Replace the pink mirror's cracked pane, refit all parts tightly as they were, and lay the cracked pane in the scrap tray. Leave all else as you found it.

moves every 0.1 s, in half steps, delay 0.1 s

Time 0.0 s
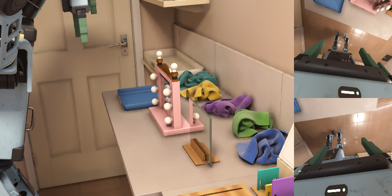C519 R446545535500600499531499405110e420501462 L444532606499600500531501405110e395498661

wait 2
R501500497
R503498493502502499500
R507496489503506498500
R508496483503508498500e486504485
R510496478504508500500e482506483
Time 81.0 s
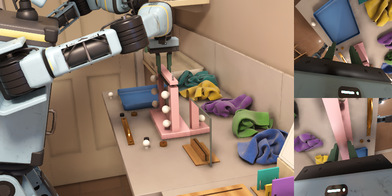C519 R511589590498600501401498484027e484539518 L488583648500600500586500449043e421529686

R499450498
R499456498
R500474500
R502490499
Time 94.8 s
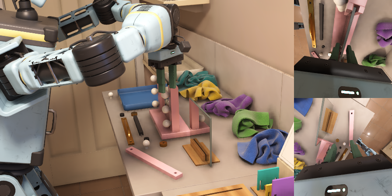C519 R510584514498600501434500425042e471542449 L512603583500600500599500517015e456533635

hold
L500496500
L500474500
L500446500
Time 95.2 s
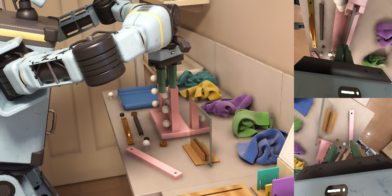C519 R510584514498600501434500425042e471542449 L511603583499600500599501516006e456533635

L502424499
L500414500
L500408500e484458486
L500408500
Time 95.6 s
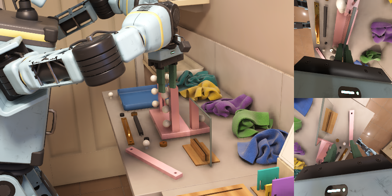C519 R510584514498600501434500425042e471542449 L512586583500600500599500516006e454527634

L499410498
R500500500 L500412500
L500412500
L496416500
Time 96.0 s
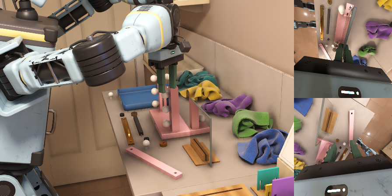C519 R510584514498600501434500425042e471542449 L512564583500600500599500516006e450518629

L470432509
L441454523
L419476544e452456585
L412492560e444464599
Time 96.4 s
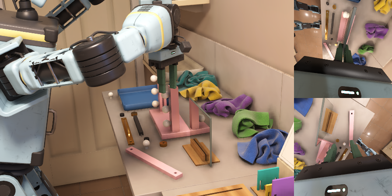C519 R510584513498600501434500425042e471542449 L503554587500600500599500516006e446512633

L433500585e449484600
L457502605500500500500e450498597
L463506615502500492500e437502603
L458506614503498482500e419504608
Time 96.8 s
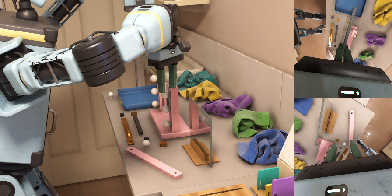C519 R510584513498600501434500425042e471542449 L489555609503600501599497516006e431508661

L452506612506498475500
L451516611506500475500
L462532604505500473500e416556600
L473550600504498472500e422574591
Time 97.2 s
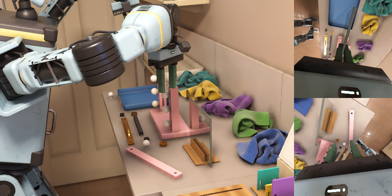C519 R510584514498600501434500425042e470542449 L480558631521598504596479516006e416511679

L487570588505498473500
L498584572505500473500
L507596557506500472500
L515604547505498473500
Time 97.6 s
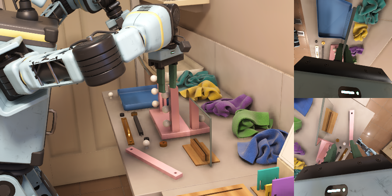C519 R510584514498600501434500425042e471542449 L478575649541591507589458516006e400528696

L522606543503498479500e475560525
L525598541504500483500e483546515
L526576533
L522550524501500497500
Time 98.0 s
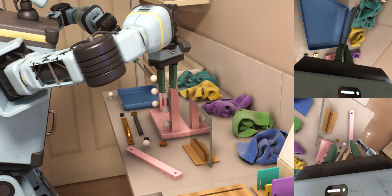C519 R510584514498600501434500425042e471542449 L482598658554583510582445515006e394542702

L515522512
L505506504
hold
L499498498501500497500
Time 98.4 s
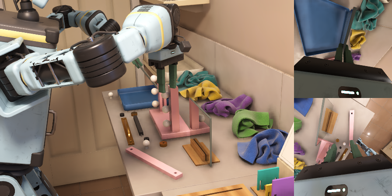C519 R510584514498600501434500425042e471542449 L485603661554583510582445515006e395545702

hold
hold
L500496500
hold
L500494500
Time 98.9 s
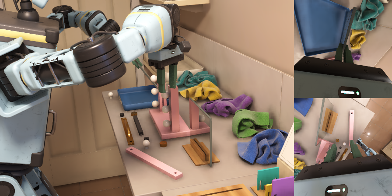C519 R510584514498600501434500425042e471543449 L485603660555583510582444515006e395545702

L500494500
hold
hold
R502488499502532499500 L506516499501498497500
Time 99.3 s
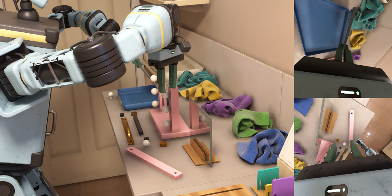C519 R510584514498600501434500425042e471543449 L485602661555583510582444515006e395545702

R504476500502564499500 L512536497
R513474499500580500500e496478505 L512542497
R522480501500586500495 L512534500
R524484501502590499500 L508524502
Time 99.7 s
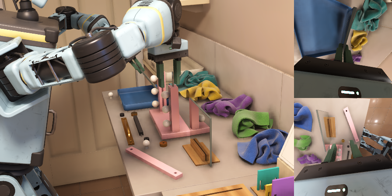C519 R512579513499600502407500465042e471540450 L487609660556582511581443515006e399546702

R526494500502594499496 L503520501500498500500
R529492498502598499500
R529496498500598500497e504484514 L502500499500500500539
R528500499500600500500
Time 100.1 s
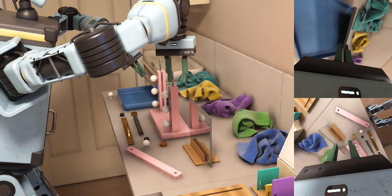C519 R518577513500600503407499536030e472538453 L488613660555583511581444516006e401547701

R528500499500602500496 L498502501
R531502500502604499500 L492516498
R531504500502604499500 L488532496
R529506498500604500500e506488517 L482540495
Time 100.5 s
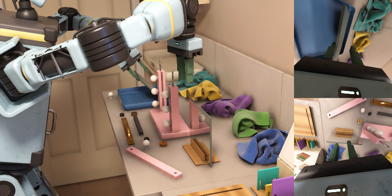C519 R525578513501600503459498591026e473536456 L488616660555583511581444516045e401547701

R528508499500602500500e506488517 L475540494e492526505
R524512501500602500500e505494516 L473542495e486534508
R521520499501600502497e508500514 L475544494e488536507
R519520500500596500500e505498511 L480542494
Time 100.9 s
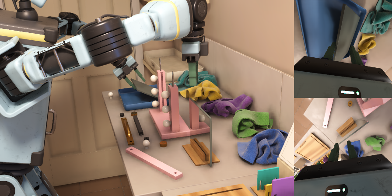C519 R530581513501600502535498594024e475534460 L482625659555583511581444516045e399553702

R513526499500592500500 L481544496
R507528500500588500500 L486538497
R504530500501584502500 L489532497
R502530499501570502500 L489522497
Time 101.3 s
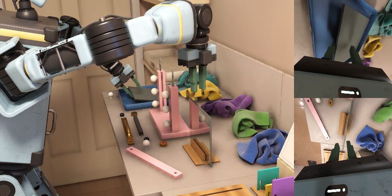C519 R533587513500600501590500543023e476535462 L478635658555583511581444516045e399559703

R500528500500554500500 L487514499
R498518501500530500500 L483506496
R498506501500510500500 L481500496
L481498496e482512504
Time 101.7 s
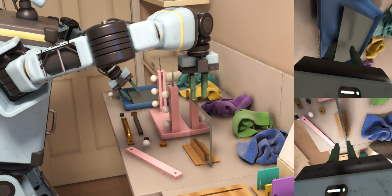C519 R533591513500600501598500518023e476536462 L475637657555582511581443516045e397560703

L482496497e479514504
L493480500
L508460502499500503500
L518452505497500518500
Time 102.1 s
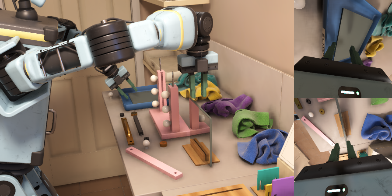C519 R533591513500600501598500518023e476536462 L474632657555583511581444516045e394561704

R502500499 L522448505492500533500
L527448505490500544500e551470487
L524454504489500554500e568484481
Re497494499 L520458502490500556500e576484474
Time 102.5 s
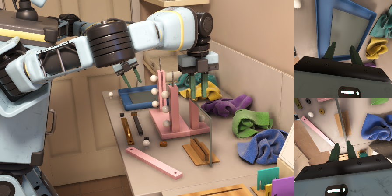C519 R533591513500600501598500518023e476536462 L478622658531595506593469518045e400555702

L519462500491500546500
L516470499492500533500
L507488500496500517500
hold
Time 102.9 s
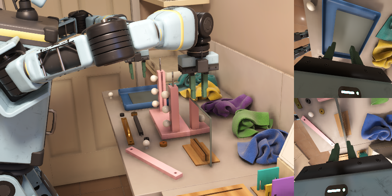C519 R533591513500600501598500518023e476535462 L482615659501600500598499519045e415552697

L498500501
hold
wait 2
L500502500
hold
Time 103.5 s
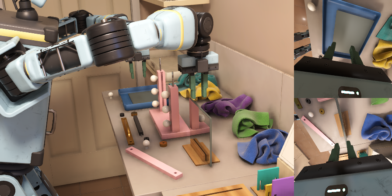C519 R533591513500600501598500518023e476535462 L482615659500600500598500519045e415552696

L500502500
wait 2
R507520500
R513542499
R513556499
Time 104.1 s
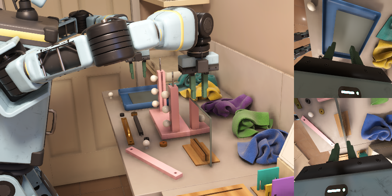C519 R534594513500600501598500518023e477538462 L482615659500600500598499519045e415552696

R509558499
R503550501
R500538500
R500520500
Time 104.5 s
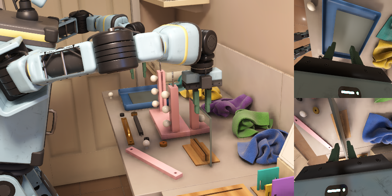C519 R536605513499600501598500518023e479542463 L482615659500600500598500519045e415552696

hold
hold
R501500502500500500477
hold
hold
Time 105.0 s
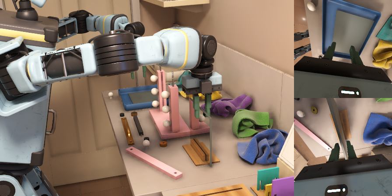C519 R536607513500600501598500518022e479543463 L482615659500600500598500519045e415552696

hold
R500494500
R500474500
R502448503
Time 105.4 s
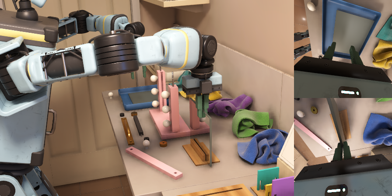C519 R536607513499600501598500518006e479543463 L482615659500600500598500519045e415552696

R509430522
R519424545
R522436569
R521450586502502499500
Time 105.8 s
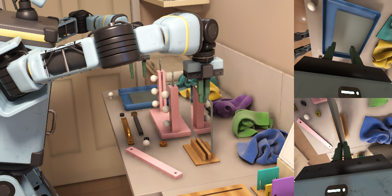C519 R539592520499600501598501518006e481536472 L482615659500600500598499519045e415552696

R506466593e517480579
R488470595500502500500e508478573
R475474596500502500500
R471476596502502499500
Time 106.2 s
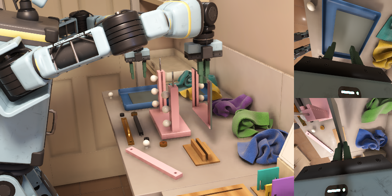C519 R540586537499600501599501517006e484533485 L482615659500600500598500519045e415552696

R471480594
R471478594501502502500
R470476595
R470474592
